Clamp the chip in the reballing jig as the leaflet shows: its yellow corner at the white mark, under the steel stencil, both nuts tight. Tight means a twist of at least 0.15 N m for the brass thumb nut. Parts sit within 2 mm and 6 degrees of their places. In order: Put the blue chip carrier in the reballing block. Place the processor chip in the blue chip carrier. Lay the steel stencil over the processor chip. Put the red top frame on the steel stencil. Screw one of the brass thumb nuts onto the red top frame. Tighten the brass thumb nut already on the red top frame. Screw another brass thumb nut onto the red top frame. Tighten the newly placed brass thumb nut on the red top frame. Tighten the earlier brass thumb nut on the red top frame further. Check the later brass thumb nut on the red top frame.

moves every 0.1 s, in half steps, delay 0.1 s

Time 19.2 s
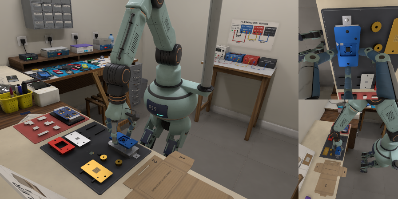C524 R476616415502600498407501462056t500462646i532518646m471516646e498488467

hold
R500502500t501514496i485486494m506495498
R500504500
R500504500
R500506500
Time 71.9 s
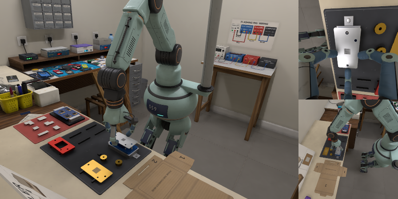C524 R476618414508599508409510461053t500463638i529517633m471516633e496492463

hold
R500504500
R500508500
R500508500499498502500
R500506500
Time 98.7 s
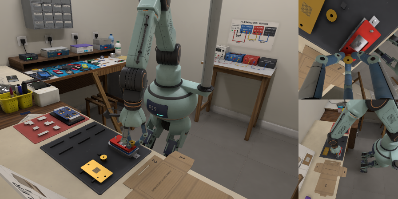C524 R490616405500600500548500588020t500482646i515509646m484509646e505490462

R499506502
R499508502i491496496m511495495
R498508503
hold
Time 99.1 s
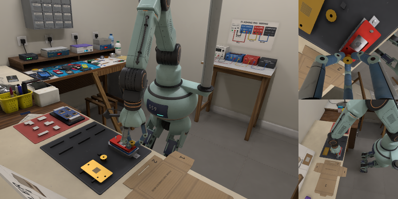C524 R489616405500600499548500588020t500482646i515508645m483508646e505490462

Ri493496498
hold
hold
R499504502
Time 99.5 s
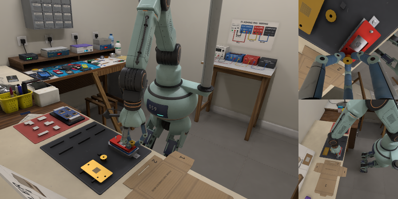C524 R489616405500600499548501588020t500482646i515508645m483509646e505490462

R501502503
R501500503
R500494500i491496496
hold
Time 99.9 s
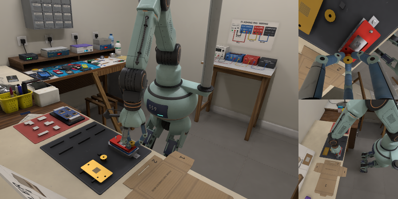C524 R489617405500600500548500588020t500482646i516508646m484509646e505490462

hold
hold
hold
hold
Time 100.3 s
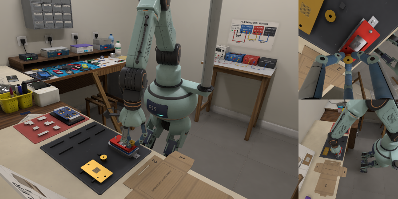C524 R489616405500600500548500588020t500482646i516508646m484510646e505489462

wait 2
R500498500
R501498498
R499498497i490496495m509493495
hold
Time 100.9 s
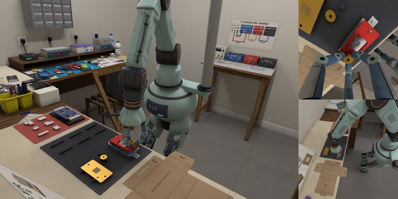C524 R489616405500600500548500588020t500482646i516508646m484510646e505489462

hold
hold
hold
R500502500
R500504500
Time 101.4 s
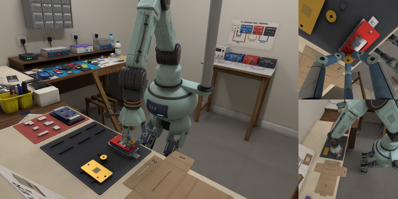C524 R489615405500600500548500588020t500482646i515509646m484509646e505489462

R501504498
R501504498
hold
hold
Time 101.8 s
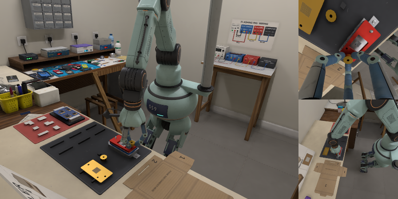C524 R489616405500600500548500588020t500482646i515509646m484509646e505490462

R500504500500514500500
R500504500500534500500
R500504500500562500500
R501502498500586500500
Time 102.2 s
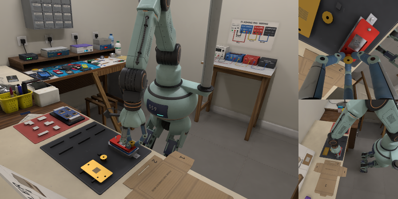C524 R489617405500600500558500581020t500483646i516509646m484509646e505490462

R501500498500598500500
R501500498500600500500
R501500498500600500500
R503500499500600500500
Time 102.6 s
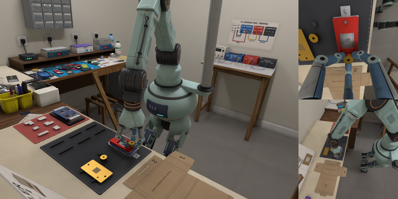C524 R489617405500600500597500525020t500483646i516508646m485509646e505490462

R500500500500598500500
R500500500500600500500
R501500498500600500500
R501500498500598500500
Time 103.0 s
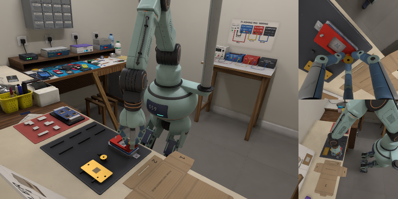C524 R490617405500600500588500452020t500482646i516508646m485509646e505490462

R500500500500600500500
R500500500500600500500
R500500500500600500500
R500500500498600499500
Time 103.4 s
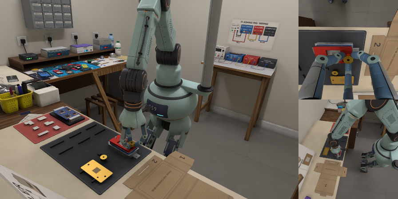C524 R490617405500600500532500405020t500482646i516508646m485509646e505490462

R500500500498600499500
R500500500500594500500
R501500498500574500500
R499500497500548500500
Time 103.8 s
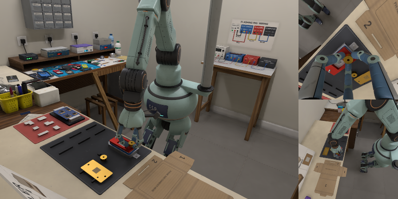C524 R490617405500600500460500408020t500482646i516508646m485509646e505490462

R498500499500522500500
hold
hold
R500500500500516500500i489497495m508494496
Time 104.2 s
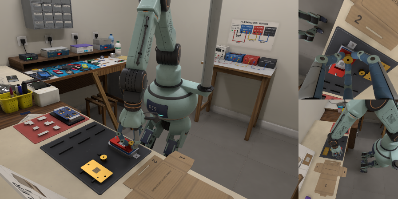C524 R490617405500600500441500419020t500482646i516508646m484509646e505490462

R501500498500536500500
R501500498500562500500
R500500500500586500500
R498500499500596500500
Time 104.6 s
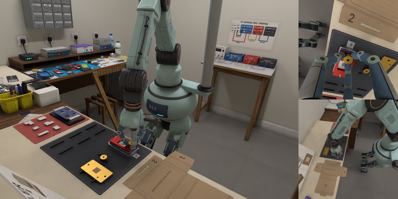C524 R490617405500600500422500438020t500482646i515509646m484508646e505490461

R498500499500598500500
R500500500500600500500
R500500500500600500500
R500500500499598502500i491496496m510495496
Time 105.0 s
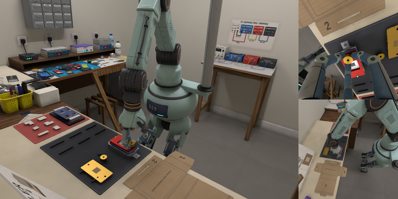C524 R489617405500600500400500507020t500482646i515509646m484508646e505490461

R500500500499598502500
R500500500500598500500
R500500500500596500500
R500500500500598500500
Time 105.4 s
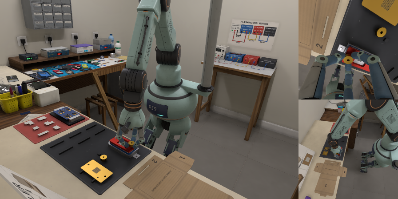C524 R489617405500600500431500572020t500483646i515509646m484509646e505490461

R500500500500594500500
R500500500500574500500
R500500500499548502500
R500500500499522502500
